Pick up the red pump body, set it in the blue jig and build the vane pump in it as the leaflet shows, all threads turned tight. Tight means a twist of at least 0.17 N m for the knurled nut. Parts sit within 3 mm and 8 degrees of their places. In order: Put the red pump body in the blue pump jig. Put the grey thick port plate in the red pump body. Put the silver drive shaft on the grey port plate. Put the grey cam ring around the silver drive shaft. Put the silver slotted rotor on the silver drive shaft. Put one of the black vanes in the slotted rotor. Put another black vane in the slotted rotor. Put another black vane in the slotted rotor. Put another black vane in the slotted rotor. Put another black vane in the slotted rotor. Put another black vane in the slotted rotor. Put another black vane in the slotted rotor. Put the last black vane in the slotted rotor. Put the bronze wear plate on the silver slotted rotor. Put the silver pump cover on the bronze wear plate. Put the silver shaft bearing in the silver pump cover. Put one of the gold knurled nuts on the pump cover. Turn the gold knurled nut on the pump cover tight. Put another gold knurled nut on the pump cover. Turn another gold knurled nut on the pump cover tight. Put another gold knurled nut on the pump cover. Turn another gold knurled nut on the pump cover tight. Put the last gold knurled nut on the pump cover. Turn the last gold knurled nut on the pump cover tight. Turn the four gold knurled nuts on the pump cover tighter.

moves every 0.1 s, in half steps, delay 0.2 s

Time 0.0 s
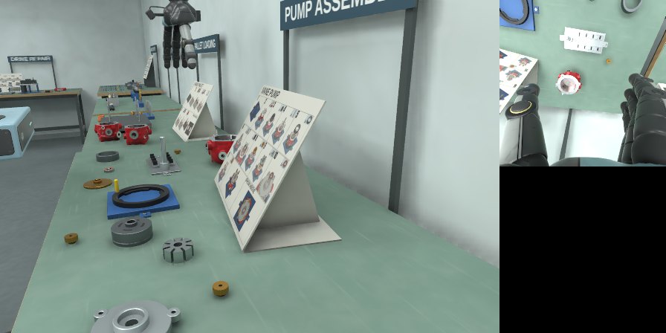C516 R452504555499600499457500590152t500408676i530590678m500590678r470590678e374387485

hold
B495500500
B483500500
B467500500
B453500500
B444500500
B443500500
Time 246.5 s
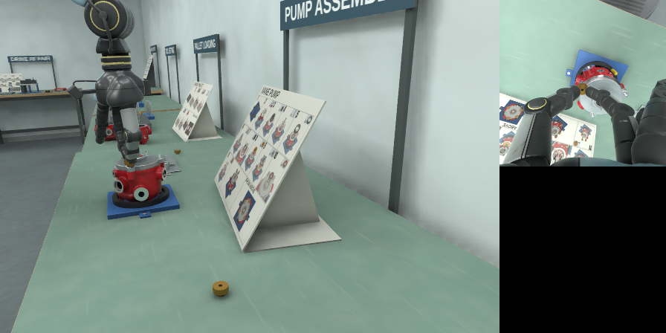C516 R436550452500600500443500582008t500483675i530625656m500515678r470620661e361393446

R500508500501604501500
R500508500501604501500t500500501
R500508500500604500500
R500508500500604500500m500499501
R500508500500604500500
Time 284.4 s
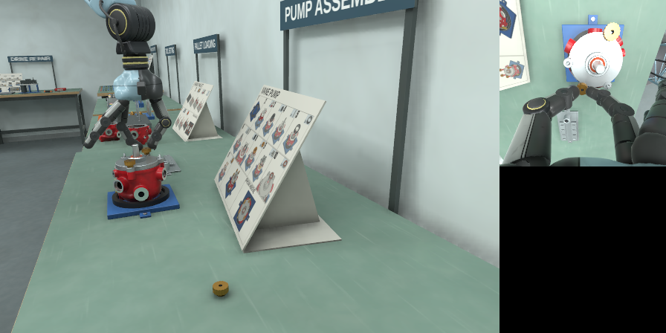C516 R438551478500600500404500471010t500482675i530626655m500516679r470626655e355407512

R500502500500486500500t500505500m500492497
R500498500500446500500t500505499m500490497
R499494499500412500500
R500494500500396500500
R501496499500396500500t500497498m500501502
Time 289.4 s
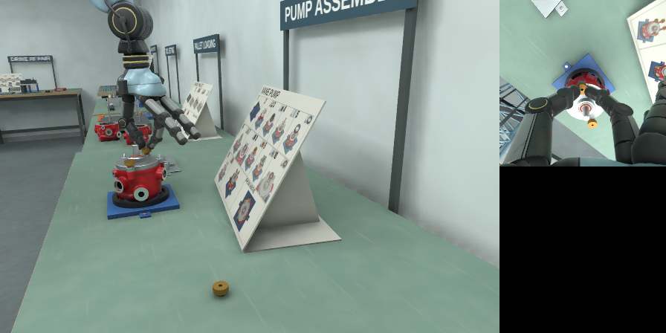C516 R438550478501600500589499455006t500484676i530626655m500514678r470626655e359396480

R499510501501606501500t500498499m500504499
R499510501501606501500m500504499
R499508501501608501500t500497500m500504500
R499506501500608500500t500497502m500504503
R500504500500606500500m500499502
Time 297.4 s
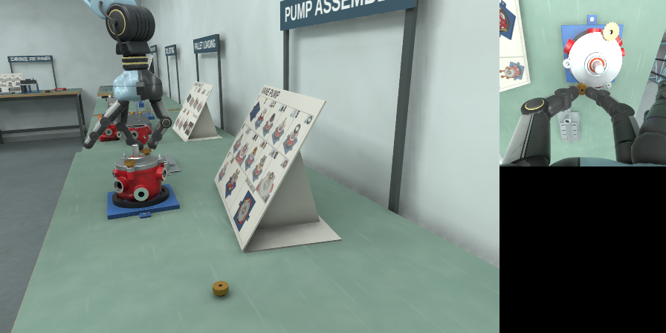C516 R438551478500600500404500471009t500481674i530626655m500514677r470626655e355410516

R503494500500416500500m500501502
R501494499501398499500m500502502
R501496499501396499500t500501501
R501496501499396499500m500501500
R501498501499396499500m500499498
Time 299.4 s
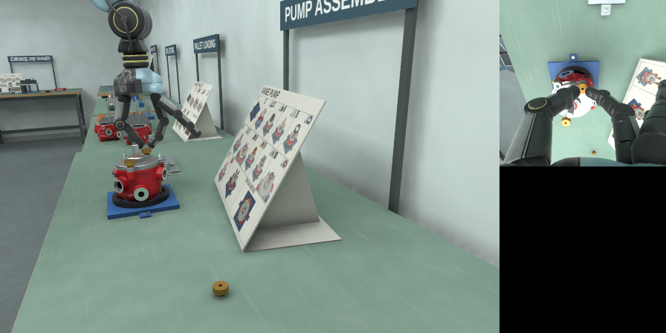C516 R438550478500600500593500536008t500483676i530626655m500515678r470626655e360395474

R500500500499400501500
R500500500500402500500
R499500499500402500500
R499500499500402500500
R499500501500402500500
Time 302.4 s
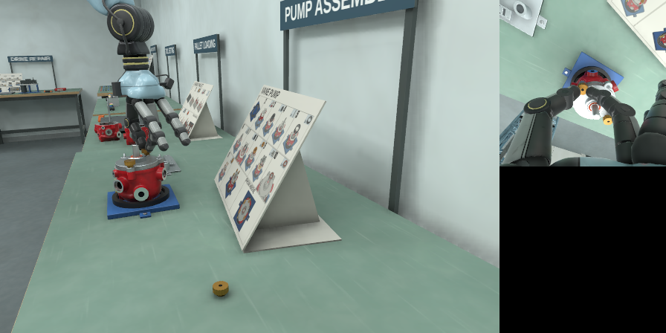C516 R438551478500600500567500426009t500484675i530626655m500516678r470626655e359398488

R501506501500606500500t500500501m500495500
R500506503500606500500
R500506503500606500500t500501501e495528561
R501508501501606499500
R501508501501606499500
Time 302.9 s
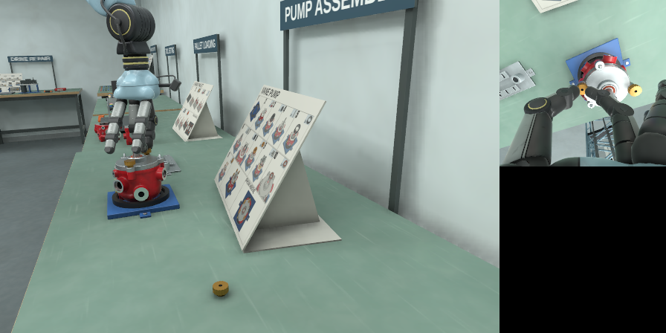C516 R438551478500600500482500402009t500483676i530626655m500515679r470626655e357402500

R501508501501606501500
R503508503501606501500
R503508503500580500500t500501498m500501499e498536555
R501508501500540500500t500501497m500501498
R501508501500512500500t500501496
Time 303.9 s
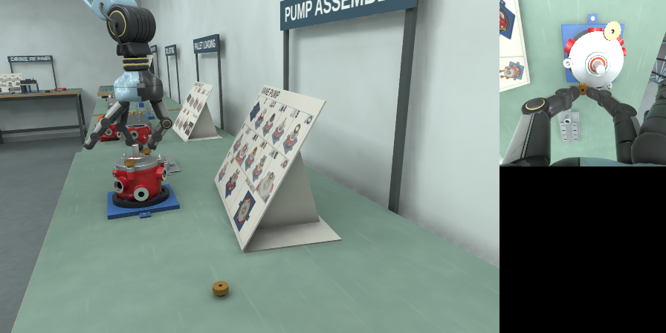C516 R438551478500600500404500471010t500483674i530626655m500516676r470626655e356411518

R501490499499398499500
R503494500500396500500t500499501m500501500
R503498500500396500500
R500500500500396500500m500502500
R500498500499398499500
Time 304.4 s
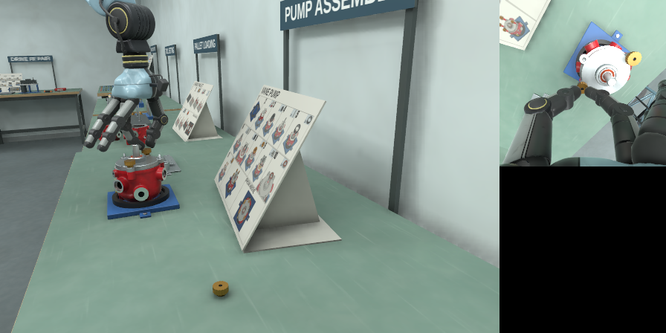C516 R438550478500600500443500418006t500485675i530626655m500514678r470626655e356404506

R500498500500398500500m500499500
R500500500500398500500m500499500
R500500500500396500500
R500500500500396500500e506488462
R500498500500398500500
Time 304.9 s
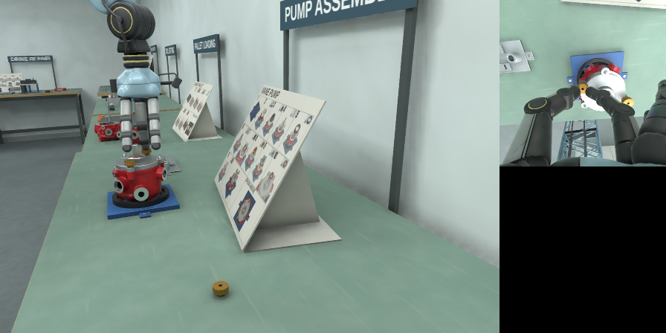C516 R438550478500600500531500405008t500484676i530626655m500515678r470626655e357399493

R500500500500398500500
R500500500500398500500
R499500499499396499500
R500500500499396499500
R500500500500398500500
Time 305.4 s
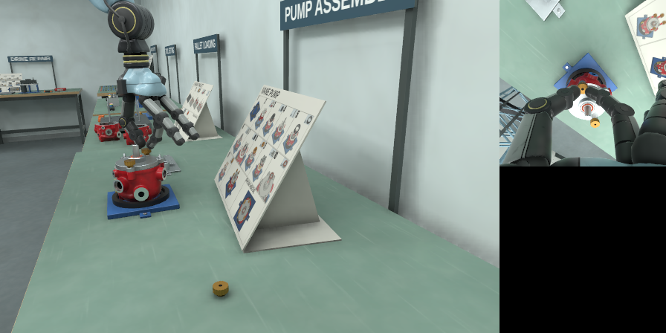C516 R438550479500600500594500467007t500484676i530626655m500514678r470626655e359396482

R501500499500400500500
R500500500500402500500
R499500499499402501500
R500500500499402501500
R500500500500400500500
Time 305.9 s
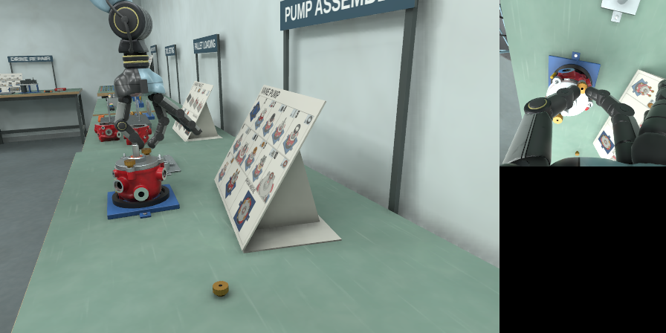C516 R438550479500600500585500553007t500484676i530626655m500514678r470626655e360394473

R500500500500400500500
R499500499500402500500
R500500500500402500500e504500478
R500500500500402500500
R500500500499400499500
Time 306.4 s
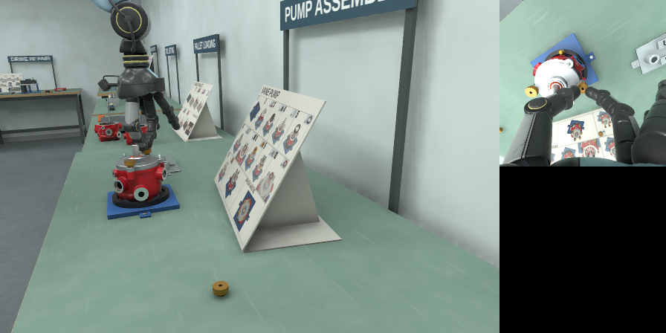C516 R438550479500600500512500599007t500484676i530626655m500514678r470626655e362394465

R500504500500400500500
R499508499500410500500
R500508500500472500500
R500508500500546500500
R500510500500592500500
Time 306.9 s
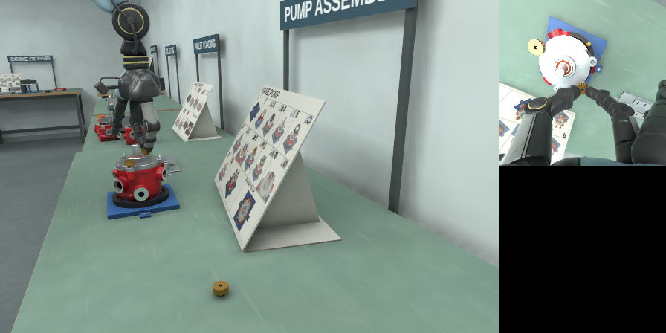C516 R438550479500600500433500574007t500484676i530626655m500514678r470626655e364394458

R501508499500602500500m500501502
R501508499500604500500t500499501m500502503
R501508499500604500500
R501508499500604500500m500503503
R500510497500602500500m500504503
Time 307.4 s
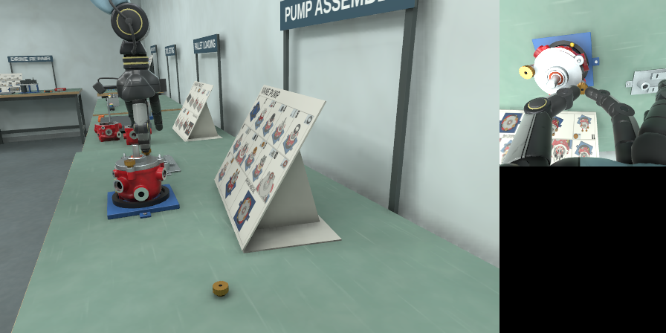C516 R438551479500600500489500599007t500483676i530626655m500514678r470626655e363394464

R500510497501604501500m500506502
R499510499501606501500e498506542
R499510499500608500500
R500508500499606501500
R500508500499606501500
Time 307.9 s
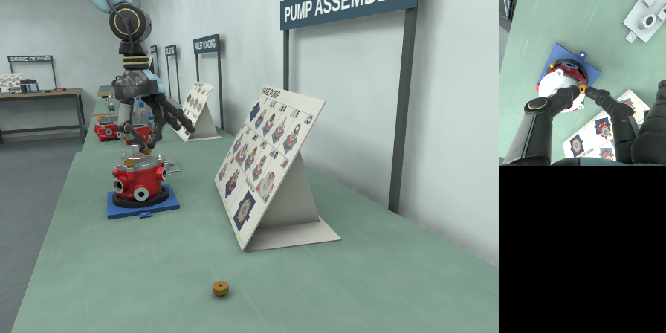C516 R438551479500600501571499571008t500483676i530626655m500514678r470626655e362395471

R501508499501606501500
R500508500500606500500t500500499m500498499
R500506500500606500500t500501499m500493497
R500506503500608500500m500490496
R500506503500608500500t500502500m500488495
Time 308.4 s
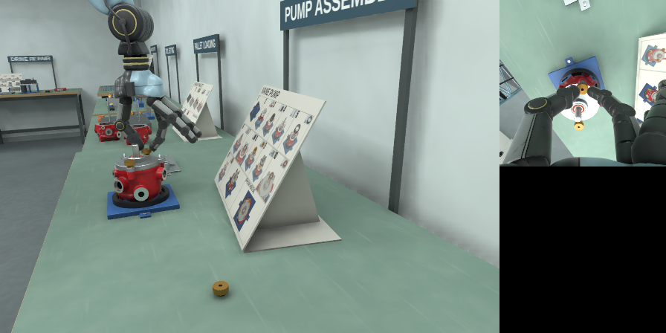C516 R438551478500600500599500487012t500483676i530626655m500518680r470626655e360396481

R500504503500606500500m500487495e493514552
R500506503500606500500t500503501m500487495
R500506503501606499500
R500506503500606500500t500501500m500502502
R500508503500606500500m500504503
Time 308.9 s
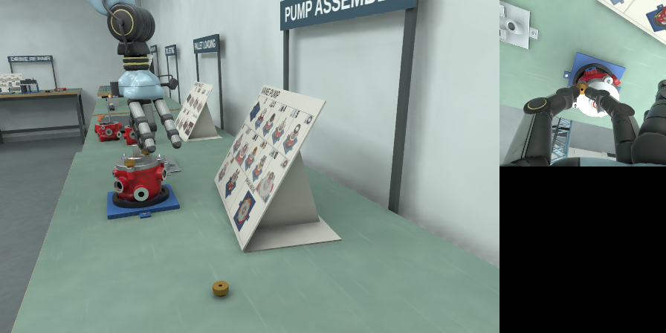C516 R438551478500600500549500413007t500483676i530626655m500513677r470626655e359399492

R500508503500606500500t500500499e495528563
R499508501500606500500t500499499m500505503
R497508503500606500500t500498499
R498508504501608501500m500505503
R496508504503608500500t500499500
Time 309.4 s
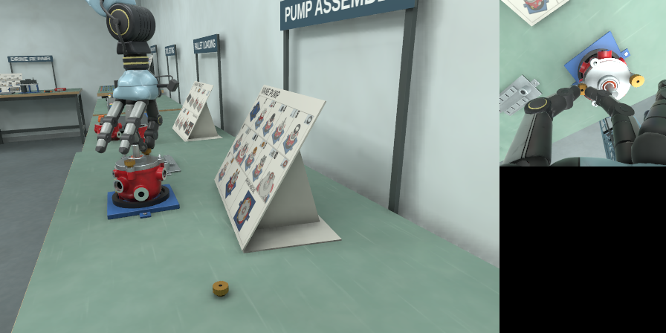C516 R438551478500600500461500408007t500484676i530626655m500514678r470626655e357404505

R500504503501604499500t500500501m500500501
R500504500500572500500t500501502m500494497
R501504499500534500500t500502503m500491496
Rt500503503m500490496
Rt500504502m500487495
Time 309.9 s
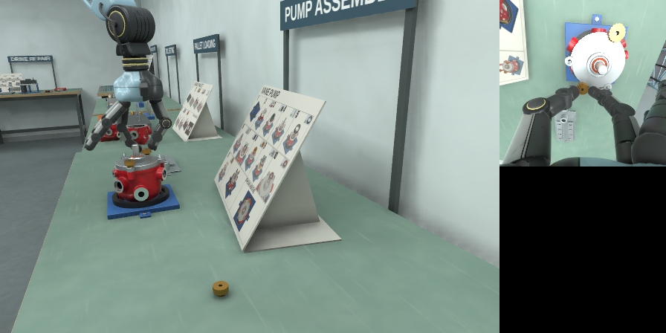C516 R438551479500600500405500468014t500482675i530626655m500519681r470626655e355412519

Rt500504500m500486494
R501502499
R501492499t500500496m500500501
R501480499t500497496
R501468499t500494496m500501501
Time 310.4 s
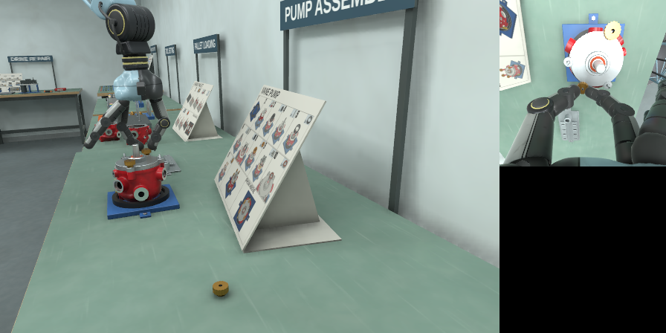C516 R438551479500600500404500471007t500483678i530626655m500514677r470626655e355411519

R500470500t500498499
R499482501t500501501
hold
R500500500
hold
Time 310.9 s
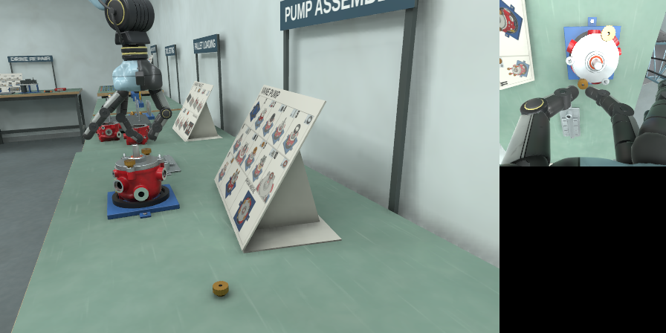C516 R438545478500600500404500471010t500481674i530626655m500515679r470626655e352409518

R501500499t500499500i500499501m500501499r500499502
R515494487500498500500t500495500m500505499
R531488469500494500500t500492501m500508500e527510494
R553488445500480500500t500489500i500499501m500511500e550520490
R566494427500462500500t500491500m500509500e571518471
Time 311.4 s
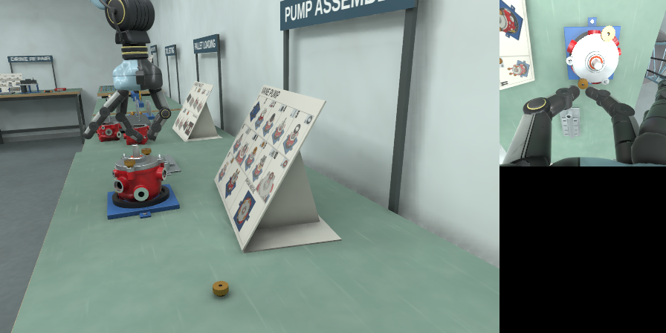C516 R439545478500600500404500471011t500482675i530626656m500516678r470626656e352409517

R571502418500450500500
R569506415500442500500
R564506416499436499500
R561508416499434499500
R559510413499432499500
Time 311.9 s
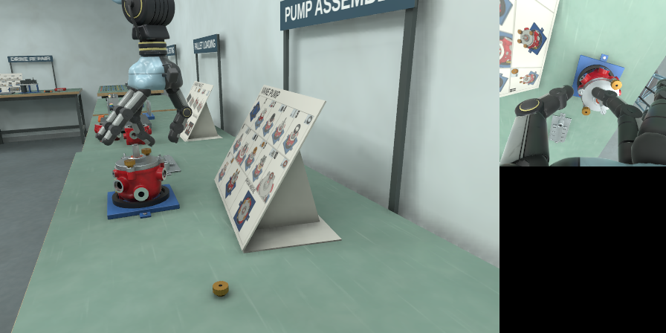C516 R454544460499600500419499441033t500471676i530625657m500527678r470625657e369413508

R557512411499432499500
R556514407500430497500
R555516403500428497500e560520420
R554518395500426500500
R551520395499424499500
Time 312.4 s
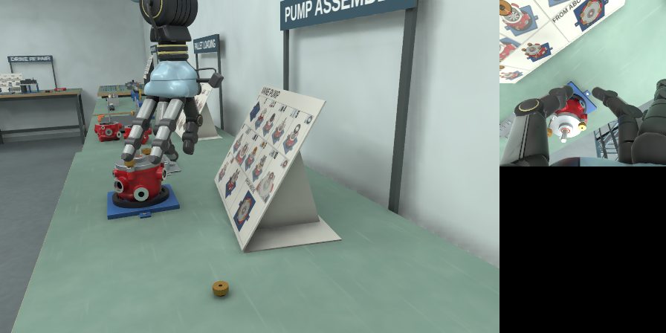C516 R469547438499600500468500405033t500471676i530625657m500527678r470625657e386416489

R549522392499424499500
R546526389499422499500
R545528388499420499500
R541534383500420497500
R538536380500418497500
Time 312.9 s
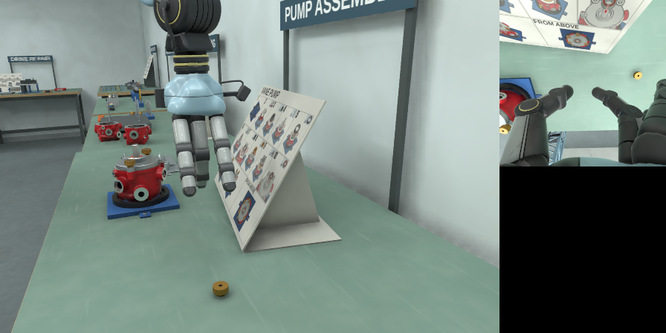C516 R482552411499600500534500406033t500471676i530625657m500527678r470625657e400423466

R532544377499420499500
R529554380499424499500e535558399
R522560392499438499500
R513560421499462499500
R505550455499484499500
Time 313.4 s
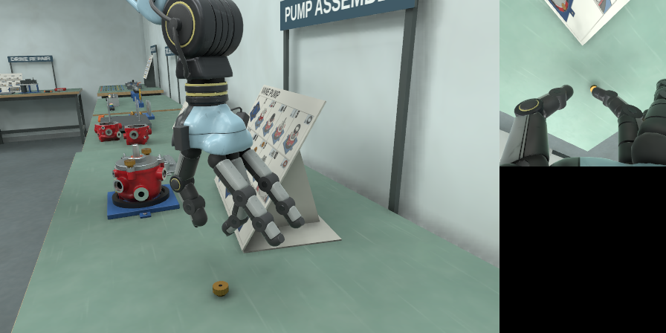C516 R491562381499600500587501451033t500471676i530625657m500527678r470625657e409435439

R501534483
R502518496
hold
hold
hold
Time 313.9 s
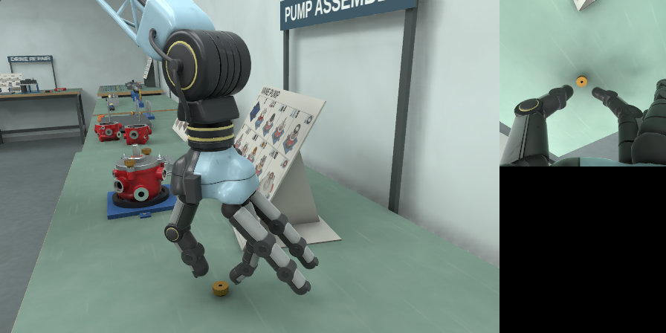C516 R493573369499600500595500467033t500471676i530625657m500527678r470625657e414444429

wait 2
R501516510
R502530517
R501536516
R500526506
R499514501
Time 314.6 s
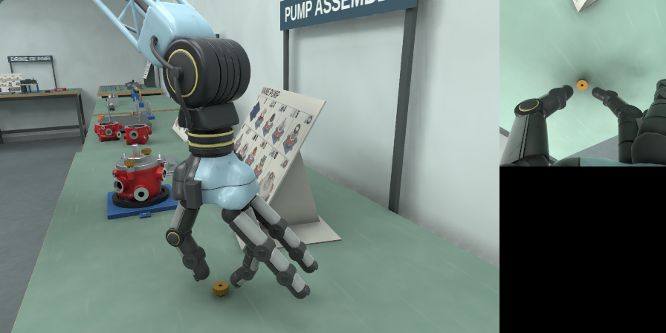C516 R493576371500600500594500467033t500471676i530625657m500527678r470625657e414445429

R500506500
hold
hold
R500500500501498499500t500501500m500499500
Rt500504500m500496500
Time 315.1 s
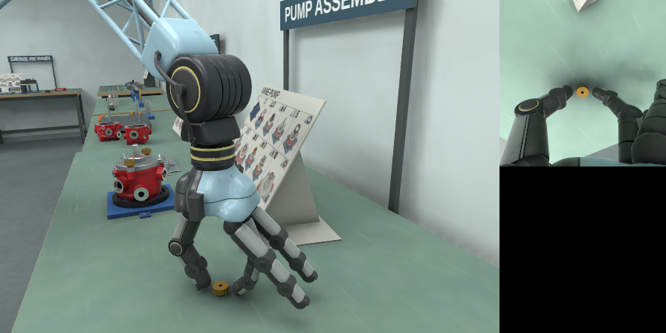C516 R493580372500600500594500467033t500471676i530625657m500527678r470625657e415446429

hold
Rt500504500m500496500
Rt500504500m500496500
Rt500504500m500496500
Rt500504500m500496500
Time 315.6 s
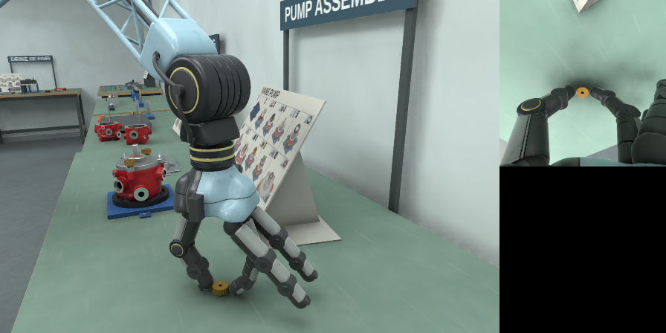C516 R493580372500600500595500468026t500474676i530625657m500523678r470625657e415446429

Rt500504500m500496500
Rt500501500m500499500
Rt500503499i500496503m500494498r500497503
Rt500504498i500493506m500493497r500493506
R500498500t500505498i500493506m500492497r500493506
R500494500i500492506r500492506
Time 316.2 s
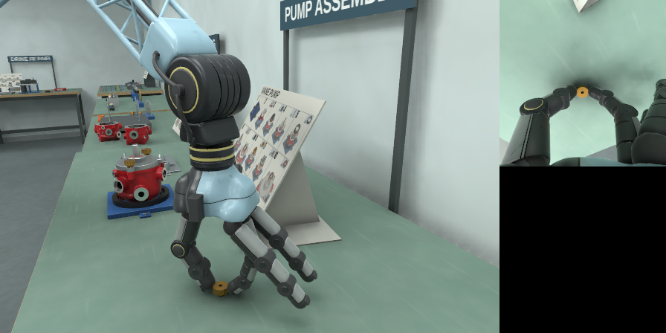C516 R493580372500600500595500468019t500477676i530623658m500520678r470624658e415446429

R500488500i500492506r500492506
R500480500i500492506r500492506
R499478501i500492505r500492505
R499484501i500492505r500493504
Ri500493504m500493498
